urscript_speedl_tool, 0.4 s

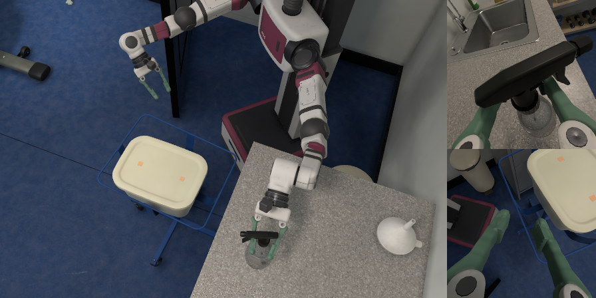R -181 1330 1005, 51 71 -49, -83 27 -48, 36. L 140 1095 331, -26 40 -88, -95 2 30, 30. Camera 2144, 3 87 50, 100 -4 0

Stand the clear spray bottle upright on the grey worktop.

speedl(in_tool([0.002, 0.011, 0.005, -0.04, 0.08, 0.15]), a=5) # right
rq_move(148) # right
speedl(in_tool([0.000, -0.002, -0.065, 0.00, 0.00, 0.00]), a=5) # left
rq_move(160) # left
